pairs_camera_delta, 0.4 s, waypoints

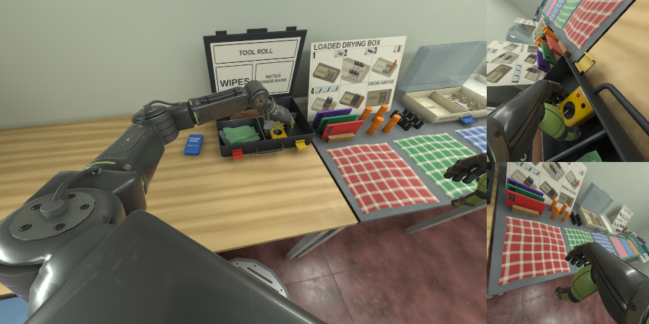R 483 59 390, 2 59 81, 48 -71 51, 60, tips 15 9 124, 21 85 125, 4 84 125, -13 85 122, -28 86 109. L 138 -120 698, -2 44 90, -98 15 -10, 69, tips 15 -5 124, 21 -89 125, 4 -88 125, -12 -89 122, -27 -88 109. Base. Head 28 52. Camera 506, 0 -61 -79

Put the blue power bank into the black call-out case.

R: position x=+0 y=+0 z=+0 rotation rx=+0.6 ry=+0.1 rz=-0.6 grip=+1 thumb thumb_x=+0 thumb_y=+0 thumb_z=+0 index index_x=+0 index_y=+0 index_z=+0 middle middle_x=+0 middle_y=+0 middle_z=+0 ring ring_x=+0 ring_y=+0 ring_z=+0 little little_x=+0 little_y=-1 little_z=+0 | L: position x=-4 y=-33 z=-44 rotation rx=+0.2 ry=+0.2 rz=-0.1 grip=+1 thumb thumb_x=+0 thumb_y=+0 thumb_z=+0 index index_x=+0 index_y=-1 index_z=+0 middle middle_x=+0 middle_y=+0 middle_z=+0 ring ring_x=+0 ring_y=-1 ring_z=+0 little little_x=-1 little_y=-2 little_z=-1 | base forward=+0 left=+0 turn_left=+0.0
